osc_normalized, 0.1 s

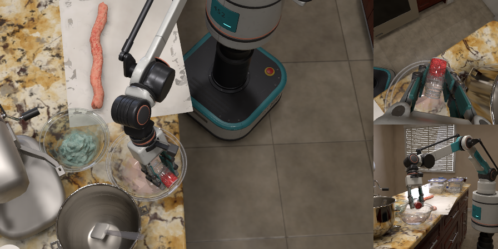R 802 312 138, 1 42 -91, 100 -3 0, 40. Camera 1175 651 1537, -34 -25 -91, -66 75 4

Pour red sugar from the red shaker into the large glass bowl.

[0.001, -0.004, -0.015, 0.112, -0.003, 0.000, 0.50]
